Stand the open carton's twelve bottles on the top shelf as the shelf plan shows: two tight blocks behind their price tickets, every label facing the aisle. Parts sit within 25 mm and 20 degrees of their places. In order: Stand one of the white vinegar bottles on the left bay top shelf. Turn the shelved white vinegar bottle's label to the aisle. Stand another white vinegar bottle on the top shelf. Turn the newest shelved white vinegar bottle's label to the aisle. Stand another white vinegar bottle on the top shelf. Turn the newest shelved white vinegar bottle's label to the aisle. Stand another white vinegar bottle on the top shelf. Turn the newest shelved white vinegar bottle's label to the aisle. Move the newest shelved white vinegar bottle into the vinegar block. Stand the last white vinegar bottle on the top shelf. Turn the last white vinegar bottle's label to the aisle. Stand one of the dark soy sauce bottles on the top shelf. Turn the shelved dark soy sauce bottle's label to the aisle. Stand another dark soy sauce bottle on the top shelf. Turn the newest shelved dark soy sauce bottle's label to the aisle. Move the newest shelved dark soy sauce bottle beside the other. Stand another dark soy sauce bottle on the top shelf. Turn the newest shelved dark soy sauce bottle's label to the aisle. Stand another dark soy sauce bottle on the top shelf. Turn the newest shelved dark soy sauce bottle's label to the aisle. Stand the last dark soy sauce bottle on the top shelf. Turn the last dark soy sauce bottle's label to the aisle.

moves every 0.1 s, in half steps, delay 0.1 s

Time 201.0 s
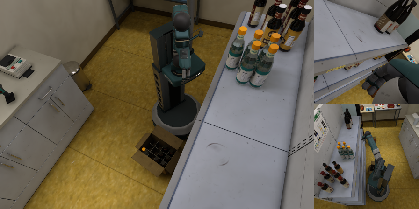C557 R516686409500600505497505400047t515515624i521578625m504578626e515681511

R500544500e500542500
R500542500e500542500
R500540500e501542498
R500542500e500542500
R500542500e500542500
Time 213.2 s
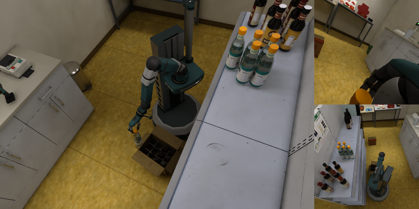C557 R421848413491595470416476451025t515527624i522568625m504565625e473722469

R499448502t506532487e505452504
R500452500e501456503
R500452500e502456501
R502450501e504454501
R502454501e502456501
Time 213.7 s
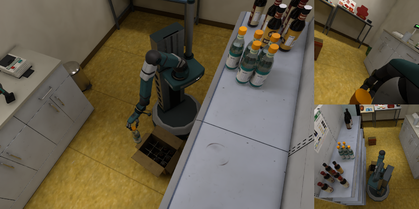C557 R421835413491595470416476451024t516527624i522568625m504565625e473710470

R502454501e502456501
R500452500e503454503
R499452502e503456503
R499454502e501456503
R502454501e502456501
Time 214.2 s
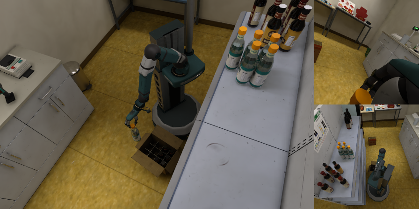C557 R421824413491595470416476451024t516527624i522568625m504565625e473699470

R502452501e502454501
R502452501e502454501
R502450501e503454503
R502454501e504456501
R502454501e501456503
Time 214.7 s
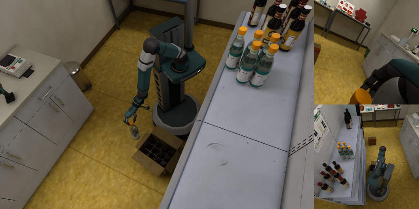C557 R421814413491595470416476451024t516527624i522568625m504565625e473690470

R500454500e502456501
R500452500e501454503
R501456503e500456500
R501462503e497460497
R502472501e497470497
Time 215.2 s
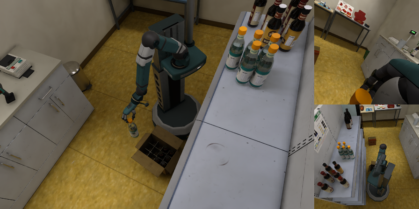C557 R421802414491595470416476451024t516527624i522568625m504565625e472678469

R500482500e497486497
Rt503531488
hold
hold
hold
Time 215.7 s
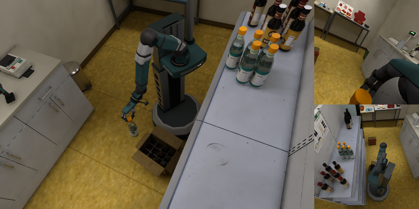C557 R421800413491595470416476451024t515527624i522568625m504565625e472676469

R507484499499498502500
R513474494499496502500
R522460489500496500500
R527448485500494500500
R536434480500492500500
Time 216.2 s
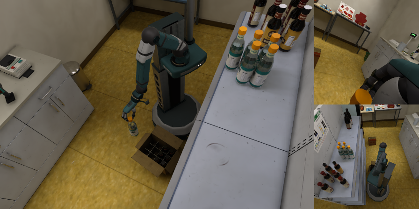C557 R424795412492595470418476449024t515527624i522568625m504565625e477671471

R544422477500490500500
R553406474500488500500
R563392471501486498500
R570382470501484498500
R575378469498484499500
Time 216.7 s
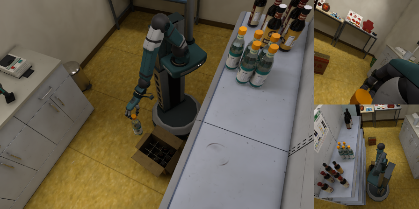C557 R437773405495595470423477440024t515527624i522568625m503565625e495658484

R576376470498484499500
R578374473501484498500
R577372475501484498500
R578372477501484498500
R579372480501482498500
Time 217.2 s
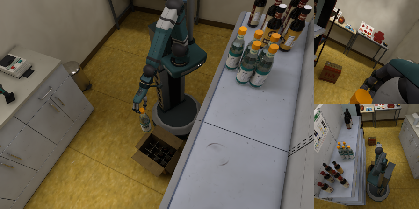C557 R456742398501595470433478429024t515527624i522568625m503565625e512652503

R580372482501482498500
R579372486499484497500
R581372487499484497500
R579372491501482498500
R578372492500482500500
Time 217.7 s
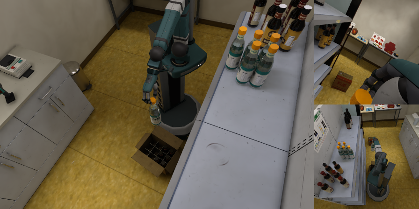C557 R476710395506595471444479420024t515527624i522568625m503565625e518652517

R579370495499482497500
R581370498499484497500
R579370501501482498500t505532488
R578372503501482498500
R581376507501482498500
